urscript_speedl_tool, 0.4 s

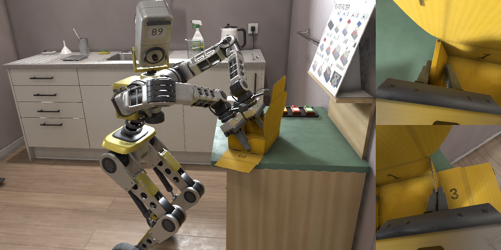R 204 517 1070, 52 80 -29, -49 0 -87, 2. L 319 517 1238, 58 80 -18, -48 15 -86, 34. Base. Camera 1348, -1 37 93, 100 4 0

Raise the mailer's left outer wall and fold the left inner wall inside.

speedl(in_tool([0.000, 0.000, 0.000, 0.00, 0.00, 0.00]), a=5) # right
rq_move(255) # right
speedl(in_tool([0.002, -0.025, -0.004, 0.01, 0.01, 0.01]), a=5) # left
rq_move(218) # left
set_base([0.000, 0.000, 0.000])
